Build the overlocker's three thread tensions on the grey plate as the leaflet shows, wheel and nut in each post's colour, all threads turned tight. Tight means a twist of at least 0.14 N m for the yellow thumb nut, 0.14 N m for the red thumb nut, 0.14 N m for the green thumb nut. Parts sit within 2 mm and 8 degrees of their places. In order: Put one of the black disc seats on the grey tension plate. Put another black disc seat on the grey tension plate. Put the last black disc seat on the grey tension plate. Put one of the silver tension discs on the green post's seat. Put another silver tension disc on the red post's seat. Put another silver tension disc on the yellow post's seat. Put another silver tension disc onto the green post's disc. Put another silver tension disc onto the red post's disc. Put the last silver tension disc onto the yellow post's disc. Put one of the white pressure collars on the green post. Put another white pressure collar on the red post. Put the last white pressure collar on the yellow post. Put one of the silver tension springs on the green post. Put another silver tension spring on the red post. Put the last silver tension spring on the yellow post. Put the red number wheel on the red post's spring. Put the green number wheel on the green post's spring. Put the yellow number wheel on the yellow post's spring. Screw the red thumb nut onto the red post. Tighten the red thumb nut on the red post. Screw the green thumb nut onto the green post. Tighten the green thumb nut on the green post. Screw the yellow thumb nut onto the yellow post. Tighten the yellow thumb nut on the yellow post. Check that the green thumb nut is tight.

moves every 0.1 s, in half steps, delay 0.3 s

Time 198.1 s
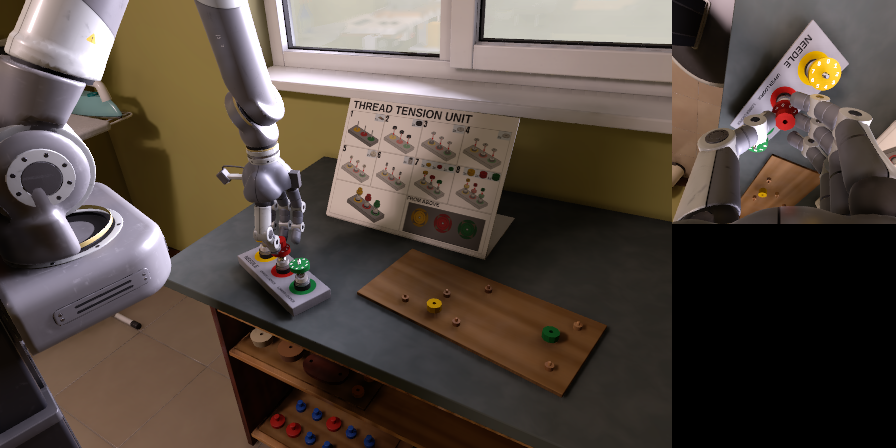C532 R460639464500600500539500592021t500478675i530516676m500523678r470516676e449480425

R500500503500616500500
R500498503500616500500
R501500502499618498500
R501500502499618498500
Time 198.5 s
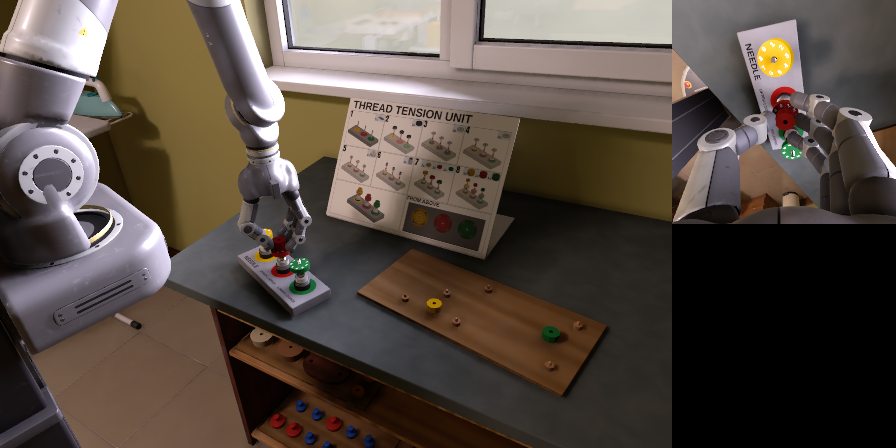C532 R460639464500600500596500527021t500478675i530516676m500523678r470516676e442479430

R501500502500618500500
R503500500500616500500
R503500500500616500500
R503500500500616500500
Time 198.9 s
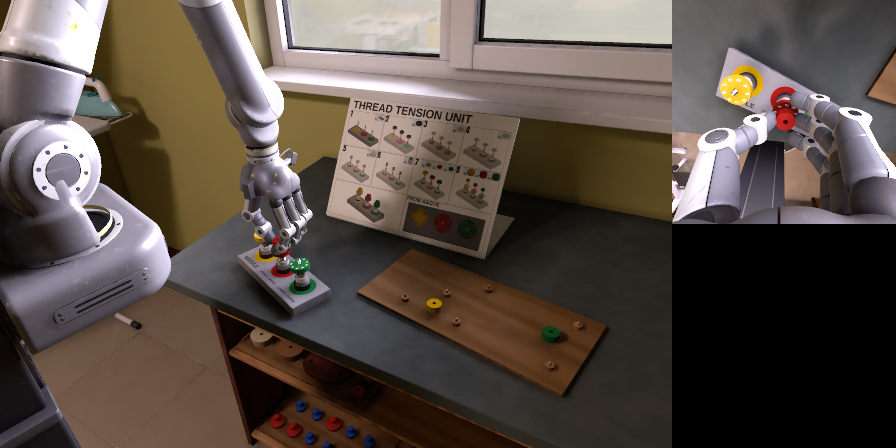C532 R460639465500600500581500442022t500478675i530516676m500523678r470516676e434479436

R502500499500616500500e468506521
R502500499499616498500
R502500499499618498500
R500500497500616500500e464510525
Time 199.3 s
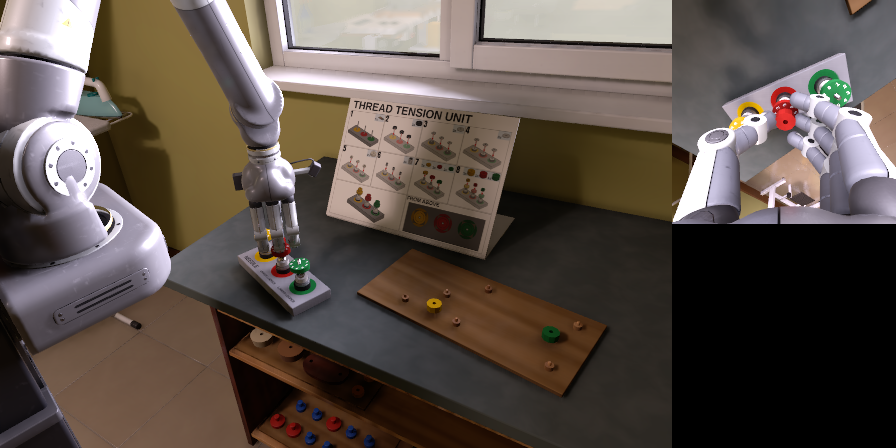C532 R460639465499600500505500400021t500479675i530516676m500523678r470516676e428480441

R500500497500616500500
R500500497500602500500
R499500498500584500500
R499500498500574500500t500507498
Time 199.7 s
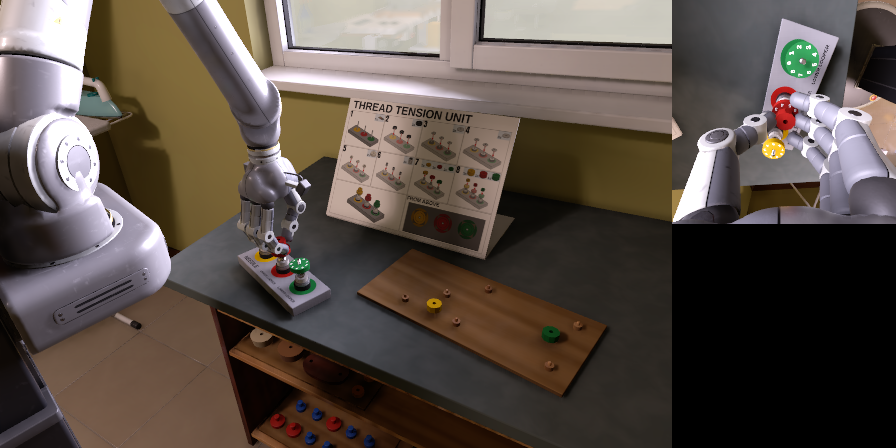C532 R461639465500600500425500433021t500479675i530516676m500523678r470516676e419482447

R499500498500556500500t500503499m500496499e461518522
R497498500500532500500t500499500m500501500e463518521
R497498500499514498500t500498500i500502500m500502500r500502500
Rt500498500i500504500m500503500r500503500
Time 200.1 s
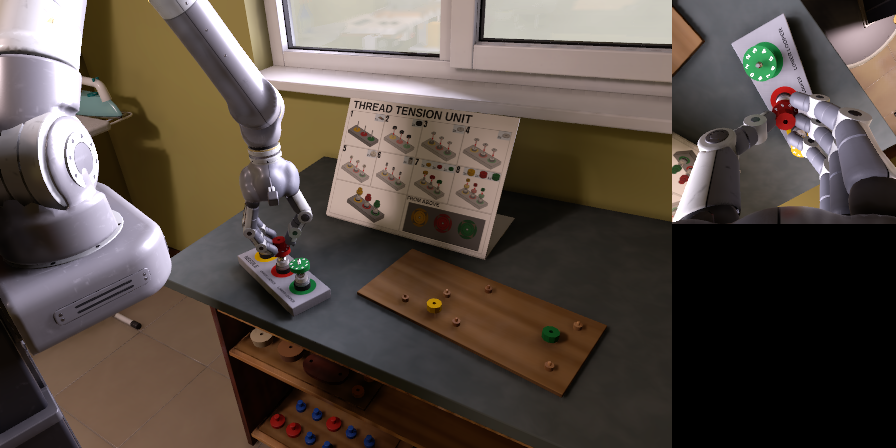C532 R461639465500600500400500491022t500479675i530516676m500523678r470516676e412485452

R499500498500500500500t500497500i500505500m500504500r500505500
Rt500497499i500504500r500505500
Rt500497499i500503500
Rt500498500i500504501r500504501
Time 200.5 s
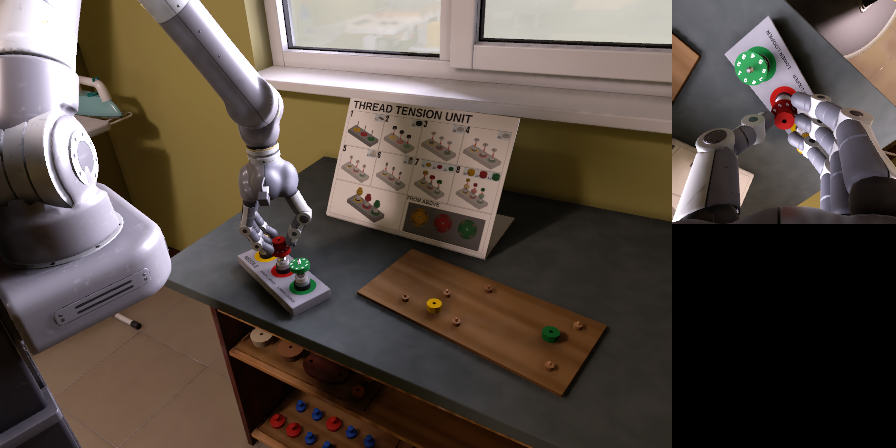C532 R460639465500600500400500501027t500475676i530518676m500525678r470518676e406488455

R500500500500468500500t500498501i500505501r500504501
R500498500500422500500m500499500
R502498499500394500500i500503501r500503501
R502498499500388500500t500499500
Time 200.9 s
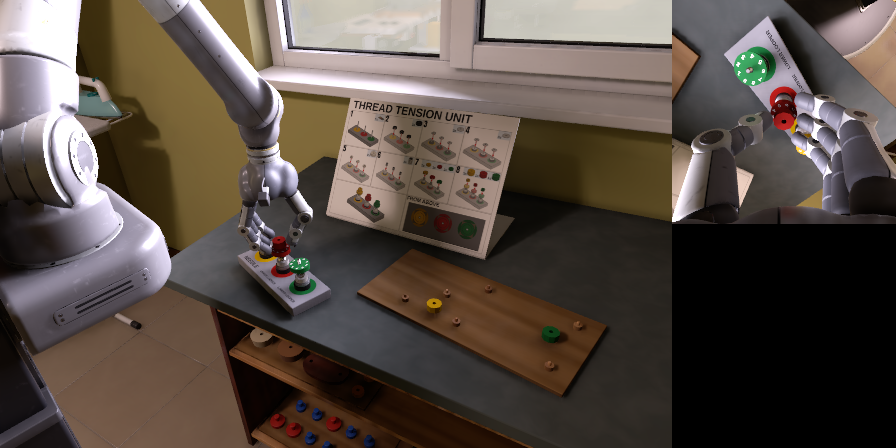C532 R460639464500600500400500498032t500473675i530523677m500528678r470523677e406487455

R501500502500386500500
R500500500500386500500i500501500
R500500500500386500500
R500498500500386500500
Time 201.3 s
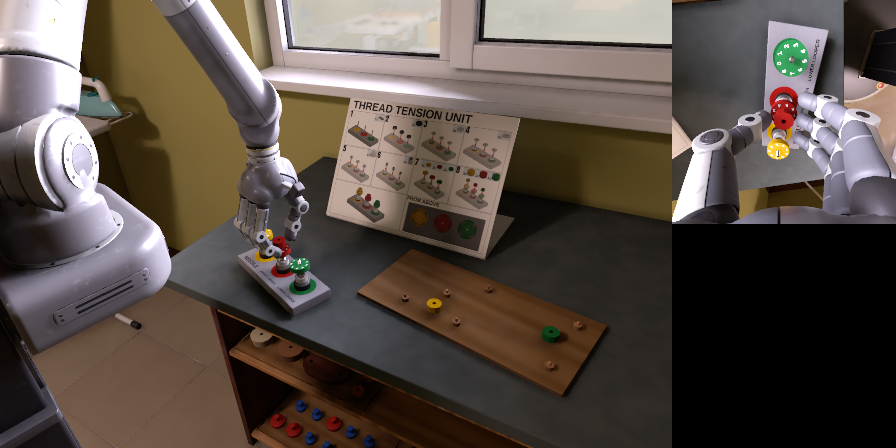C532 R460639464500600500431500428033t500471676i530526678m500527678r470526678e414483449

R500498500500388500500
R500500500500386500500
R500500500498386501500
R500500500498388501500
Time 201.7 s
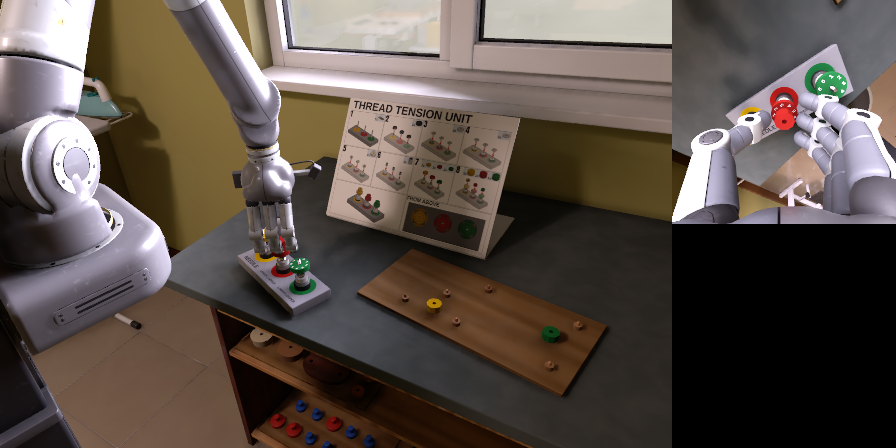C532 R460639465500600500512500401033t500471676i530527678m500527678r470527678e423481444

R500500500501388502500
R499500498501388502500e541496471
R499500498500386500500
R500500500500386500500
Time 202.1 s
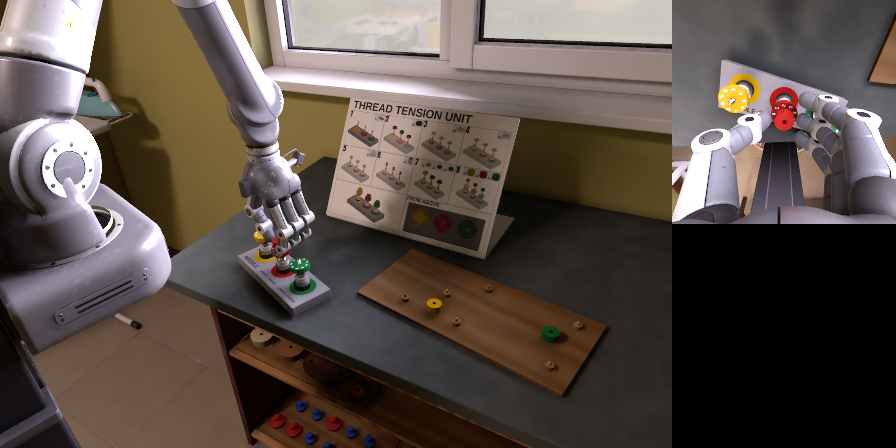C532 R460639465500600499584499445033t500471676i530527678m500527678r470527678e430479439

R500500500500386500500
R502500499500388500500
R502500499498388501500
R500500500498388501500
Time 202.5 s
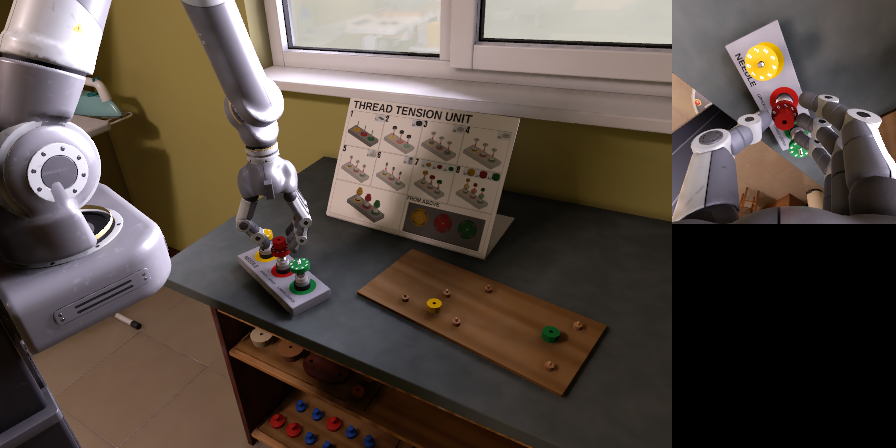C532 R460639465501600500596500529033t500471676i530527678m500527678r470527678e437479433

R500500500501388502500
R499500498501386502500
R500500500500386500500
R500500500500386500500
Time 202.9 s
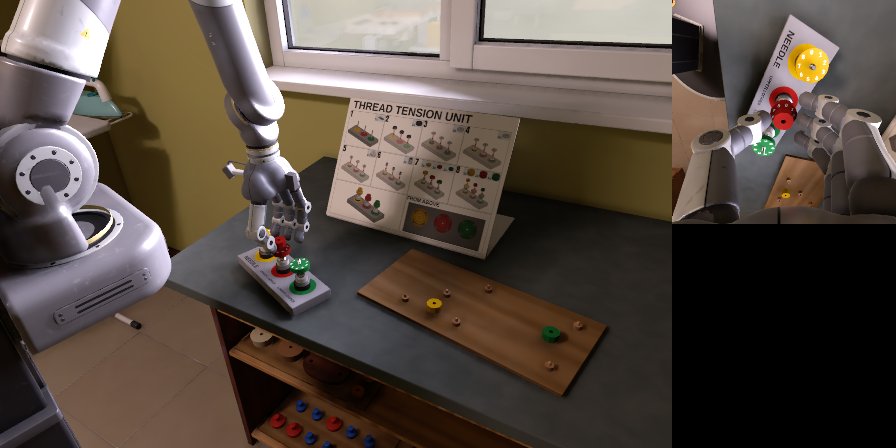C532 R460639465500600500540500592033t500471676i530527678m500527678r470527678e443479429

R500500500500386500500
R502500499500388500500
R500500500500388500500
R500502500500386500500
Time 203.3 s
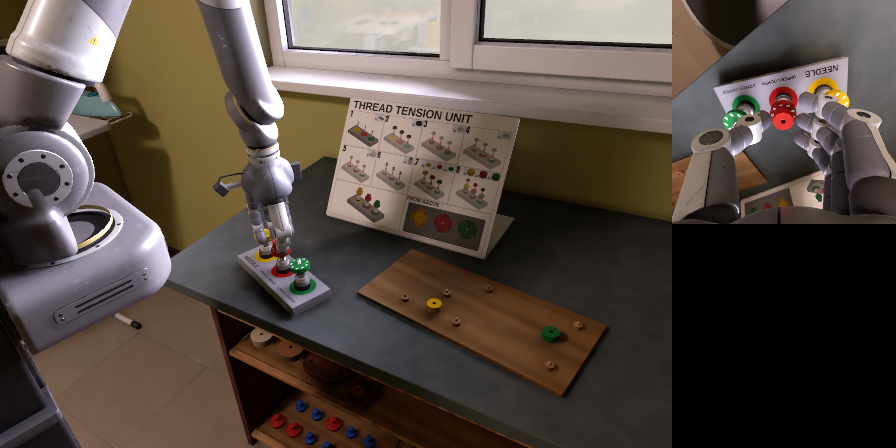C532 R460639465500600500455500589033t500471676i530527678m500527678r470527678e450480423

R500500500500388500500
R500500500500390500500
R500500500500392500500t500505500i500496500m500494500r500495500
R501502502500394500500
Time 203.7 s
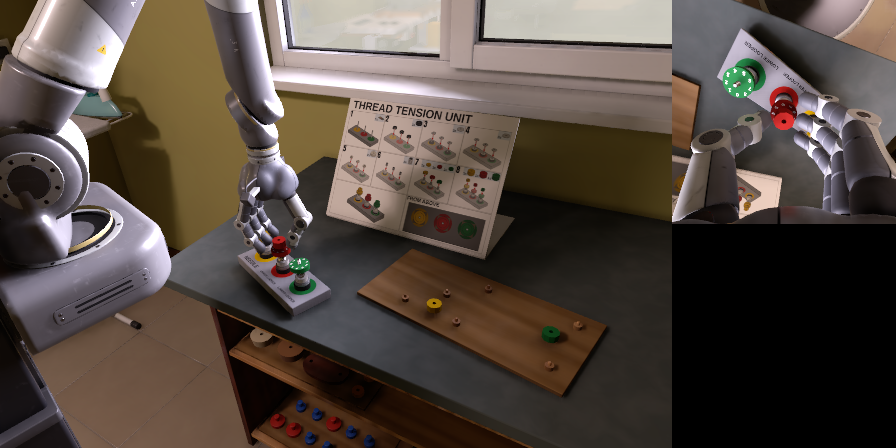C532 R460639464500600500403500523033t500471676i530527678m500527678r470527678e457483418

R501502502500412500500i500496500m500494499
R501500502500454500500t500505500i500496500m500499499r500496500
Rt500501500i500501500m500498499r500499500
R500500500t500503499i500499500m500496499r500499500
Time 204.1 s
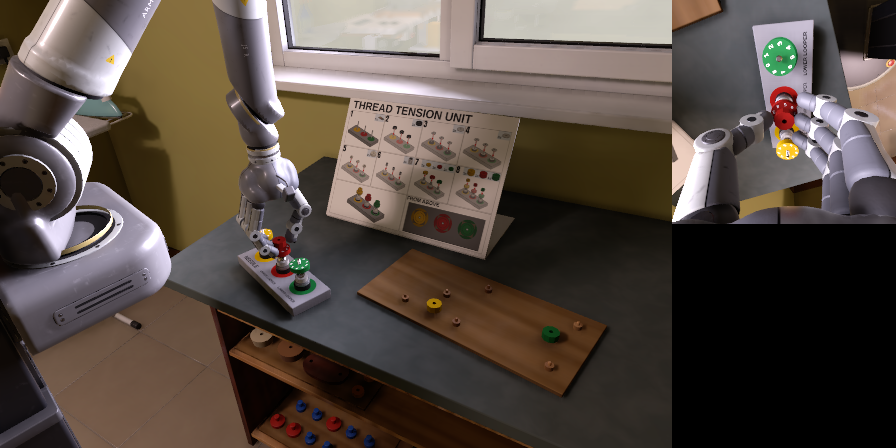C532 R460639465500600500416500446026t500474676i530524678m500524679r470523678e464486413

Rt500506497i500498499m500494498r500498499
R500500500500518500500t500508497i500496499m500493498r500497499
R502500499500558500500
R500498497500592500500t500507498i500497499m500492498r500497499e481490512
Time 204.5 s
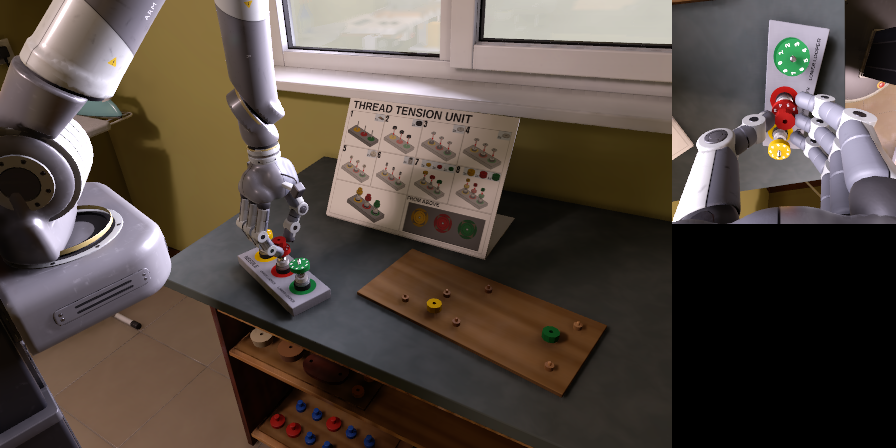C532 R460639465500600500423500436024t500477675i530523678m500523678r470521678e465486412

R499498498500606500500
R499500498500608500500
R499498498500610500500t500507498m500491498
R499498498500612500500
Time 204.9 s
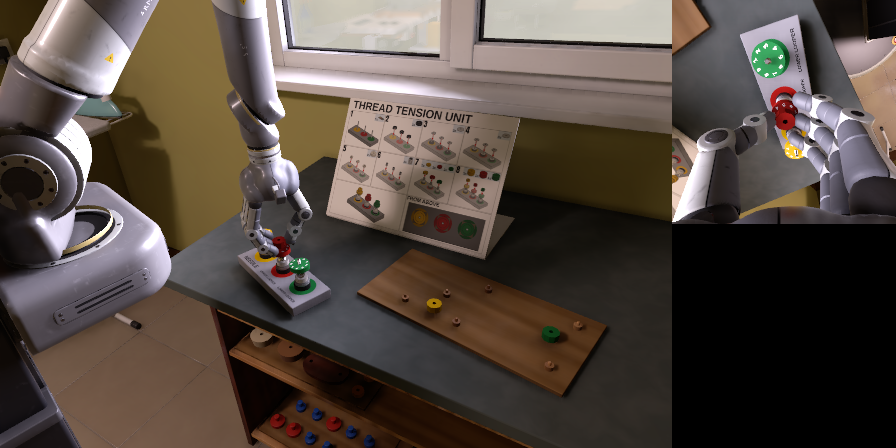C532 R461639465500600500402500480022t500478675i530519677m500523678r470518677e463485414

R499500498500612500500r500499500
R497500500500614500500i500499500
R497500500500618500500t500508497
R497500500500618500500
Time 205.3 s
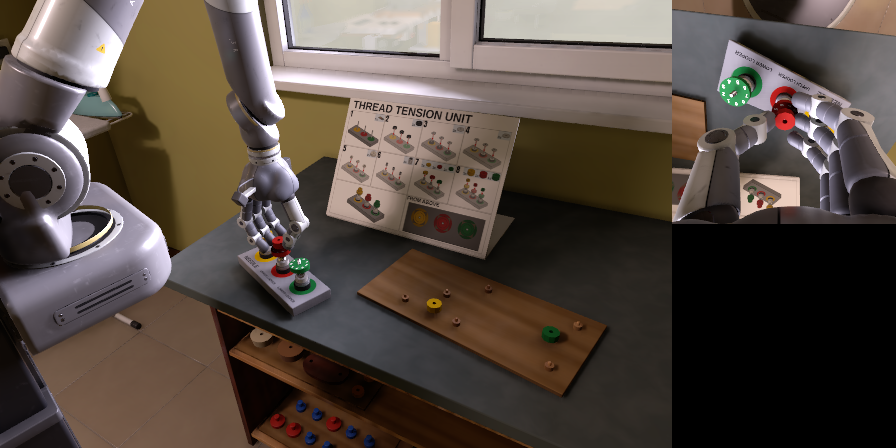C532 R461639464500600500420500560022t500478675i530518676m500523679r470517676e456482419

R498500501498616501500
R498500501500616500500
R498500501500618500500
R498500501500618500500
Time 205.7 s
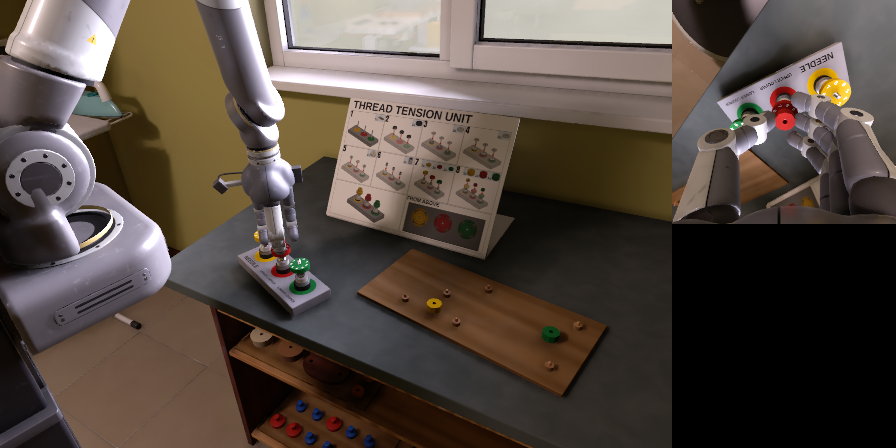C532 R460639464500600500497500600022t500478675i530517676m500523679r470516676e449480424

R500500503500616500500
R500500503500616500500
R500500503500618500500
R500500503500618500500
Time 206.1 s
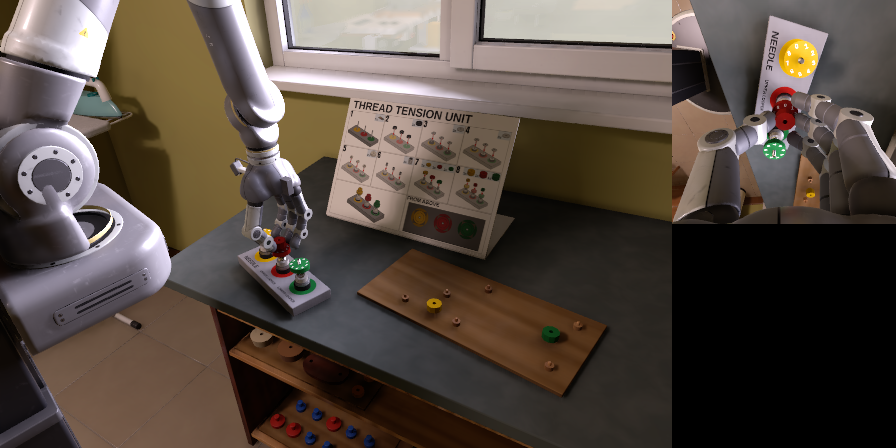C532 R460639464500600500576500565022t500478675i530517676m500523679r470516676e442479430

R500500503500616500500
R501500502500616500500
R501500502500616500500e473504520
R501500502500616500500
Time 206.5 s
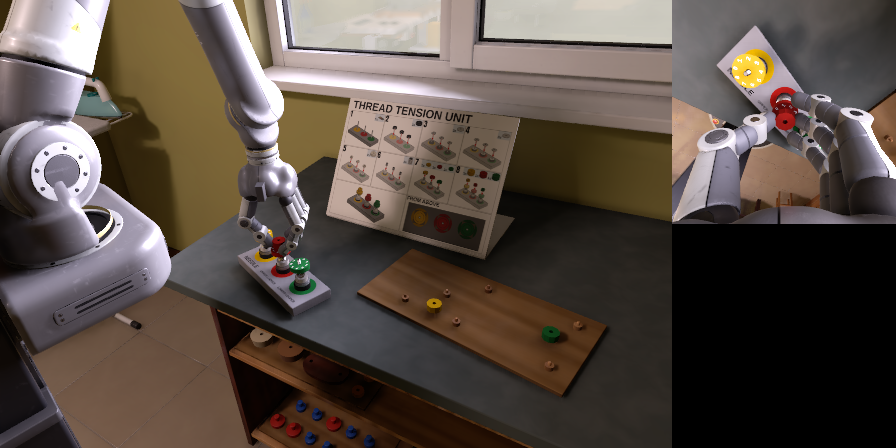C532 R460639464500600500598500481022t500478675i530517676m500523679r470516676e435479435

R503500500500618500500
R503500500500618500500
R503500500500618500500
R502500499500616500500
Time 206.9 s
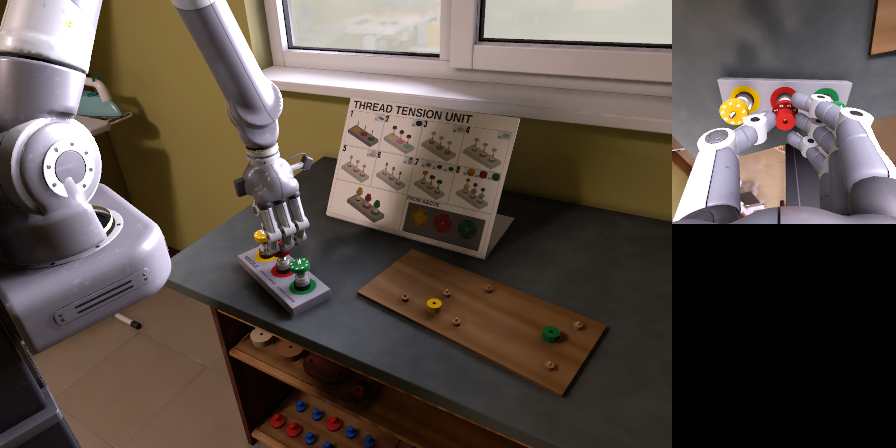C532 R460639465500600500546500411022t500478675i530517676m500523679r470516676e429480440

R502500499500616500500
R502500499500616500500e462514526
R500500497500616500500
R500500497500614500500t500506498
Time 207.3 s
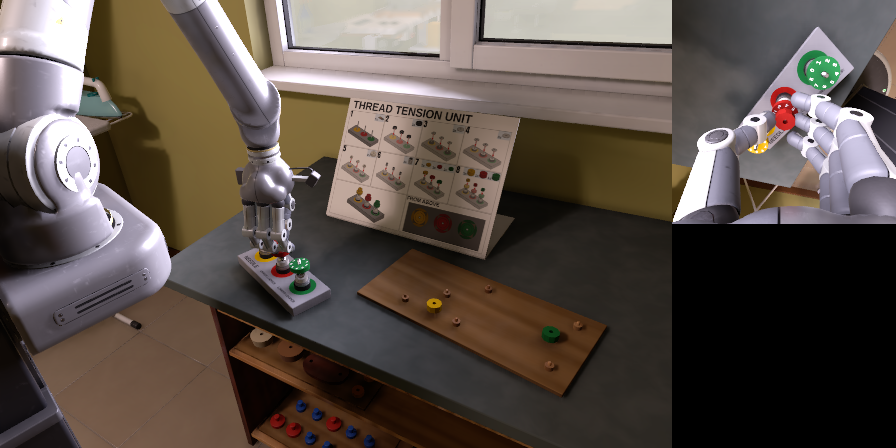C532 R460639465500600500459500409022t500478675i530517676m500523679r470516676e420482446

R499500498500582500500t500503499m500496499
R497498500500540500500t500499500m500501500
Rt500498500i500502500m500502500r500502500e483506508
R499500498500502500500t500497500i500504500m500504500r500504500
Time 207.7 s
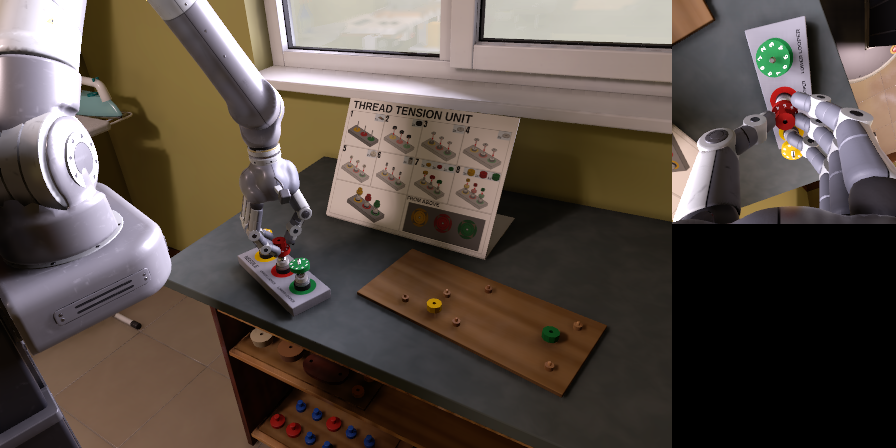C532 R461639465500600500404500471022t500478675i530517676m500523679r470516676e411486452

Rt500496500i500505500m500504500r500505500
Ri500504500m500504500r500504500
hold
R500500500500496500500i500503501m500500499r500505501
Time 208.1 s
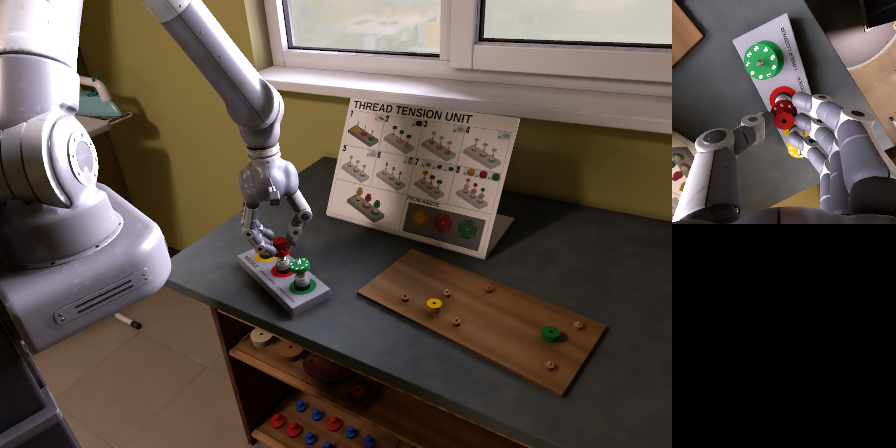C532 R460639465500600500402500481028t500475676i530520676m500526679r470518676e408487454

R500498500499462498500t500499500i500504501r500505501
R500498500500418500500t500499500
R500498500500394500500t500499500i500503501r500503501
R502498499500390500500t500499500
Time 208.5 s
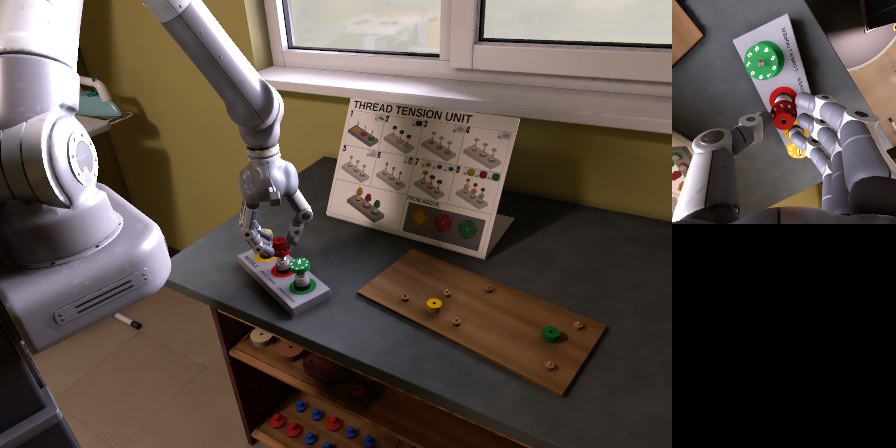C532 R460639464500600500403500476032t500472676i530523677m500528678r470523677e408487454

R500500500500390500500e546482471
R500500500500390500500
R500500500500390500500
R500500500500390500500
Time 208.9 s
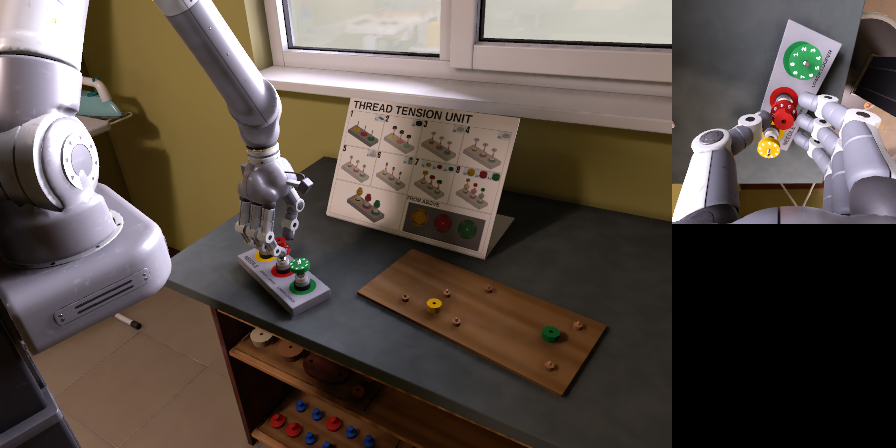C532 R460639464500600500449500414033t500472676i530527678m500527678r470526678e415483449

R500500500500392500500
R500500500498390501500
R500498500500390500500
R500500500501390502500
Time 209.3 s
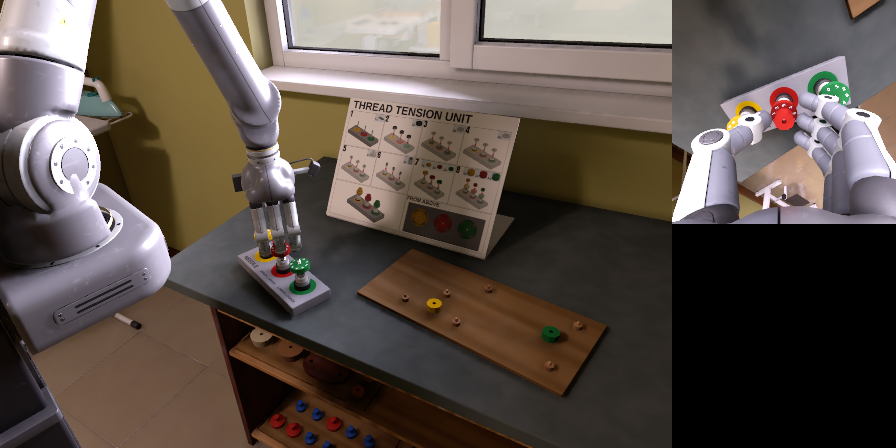C532 R460639464500600500530500405033t500471676i530527678m500527678r470526678e424480443

R500500497500392500500
R502500499500392500500
R498500501498390501500
R500500500498390501500
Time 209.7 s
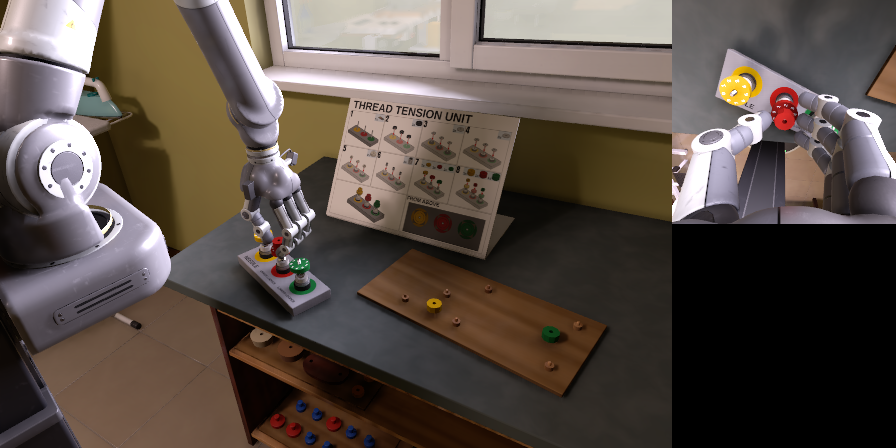C532 R460639464500600500591500459033t500471676i530527678m500527678r470527678e431479438

R500500500500390500500
R500500500501392502500
R500500500501392502500
R502500499500390500500e537504472
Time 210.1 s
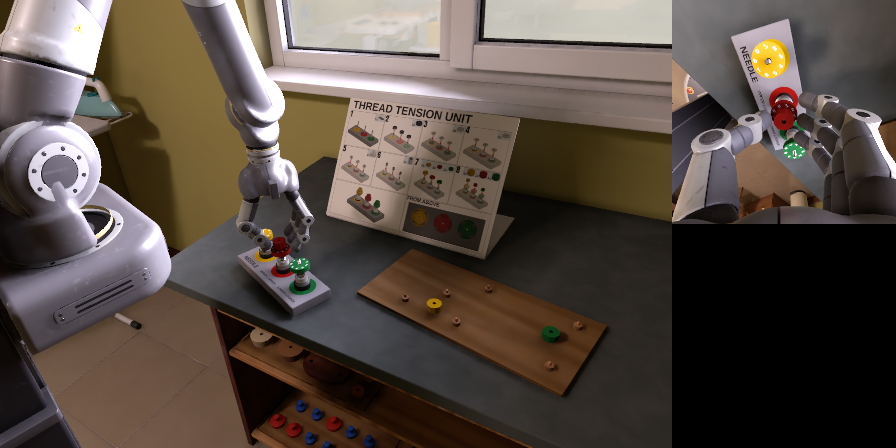C532 R460639465500600500591500541033t500471676i530527678m500527678r470527678e437479434

R499500498500390500500
R500500500500390500500
R500500500500392500500
R500500500500392500500
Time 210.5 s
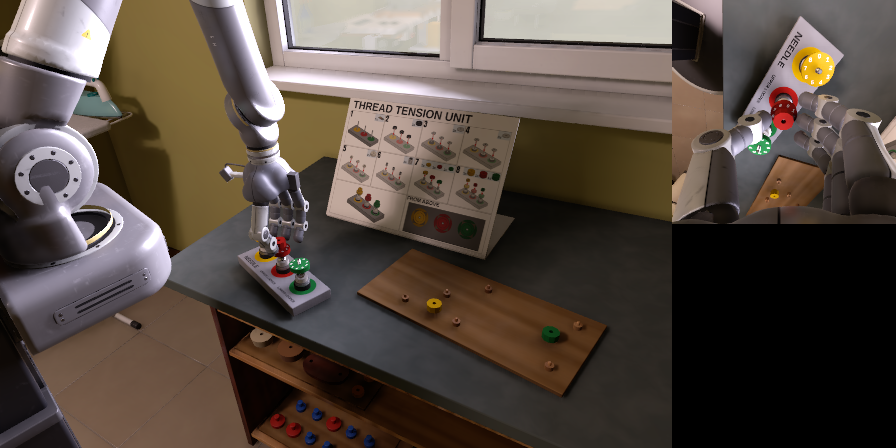C532 R460639465500600500530500596033t500471676i530527678m500527678r470527678e444479428

R502500499500390500500
R502500499500390500500
R500500500500390500500
R500500500500392500500t500502500i500498500m500498500r500498500
